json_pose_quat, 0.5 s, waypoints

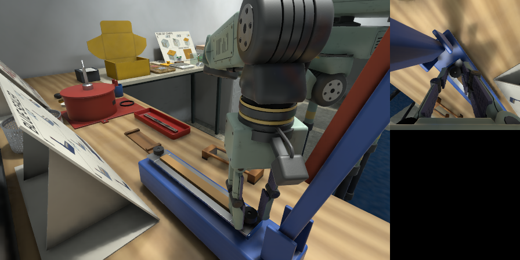R 765 141 909, 0 0 -100, 81 -58 0, 31. Base. Camera 979 268 1161, -57 -69 -46, -77 64 0
{"arm": {"position": [0.765, 0.141, 0.909], "rotation": [0.001, -0.889, -0.458, 0.001], "gripper": 0.031}, "base": [0.000, 0.000, 0.000]}

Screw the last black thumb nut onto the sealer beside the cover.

{"arm": {"position": [0.766, 0.141, 0.910], "rotation": [-0.003, -0.990, -0.141, 0.000], "gripper": 0.019}}
